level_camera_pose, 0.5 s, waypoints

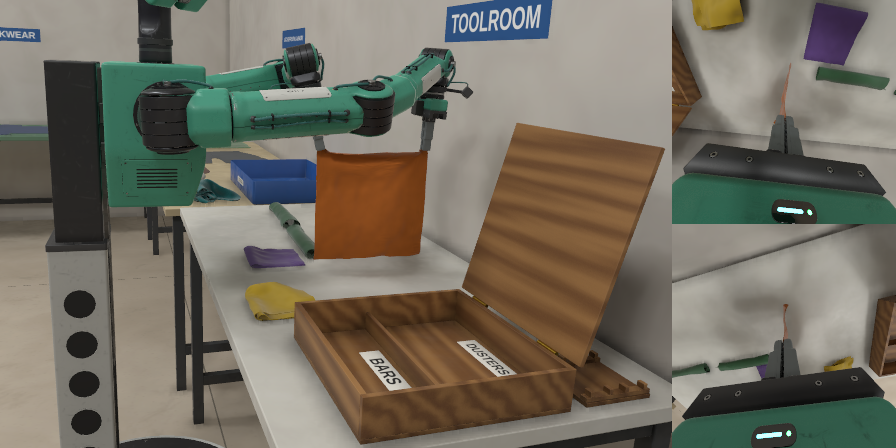R 239 197 1658, -5 100 -1, 25 0 -97, 2. L -33 198 1592, 24 97 5, -24 1 97, 1. Base. Camera 1378, 1 24 97, 100 -4 0
R560549665495600499525500403002 L492550648524597505476501597001 B500500500

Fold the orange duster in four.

R561556660495600499525501403003 L494557644524597505477500597000
